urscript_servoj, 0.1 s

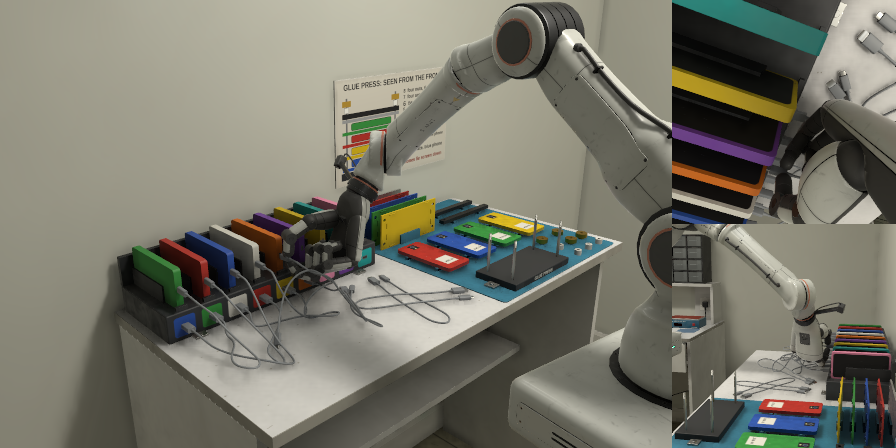R joints -1 44 85 29 69 53, 721 220 91, 13 96 -24, -10 -22 -97, 0, tips 23 52 154, 26 80 157, 9 64 89, -14 61 80, -32 59 73. Torso joints 518. Base. Camera -287 748 572, 79 -51 -34, -55 -84 -2
servoj([-0.0091, 0.7706, 1.4795, 0.5113, 1.1983, 0.9227])
rq_move(255)
set_thumb([0.023, 0.052, 0.154])
set_index([0.026, 0.080, 0.157])
set_middle([0.009, 0.064, 0.089])
set_ring([-0.014, 0.061, 0.080])
set_little([-0.032, 0.059, 0.073])
set_torso([0.518])
set_base([0.000, 0.000, 0.0000])

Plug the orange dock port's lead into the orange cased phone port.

servoj([-0.0093, 0.7755, 1.4681, 0.5065, 1.2036, 0.9263])
set_thumb([0.027, 0.072, 0.145])
set_index([0.030, 0.061, 0.146])
set_little([-0.030, 0.059, 0.073])
set_base([0.000, 0.000, 0.0001])
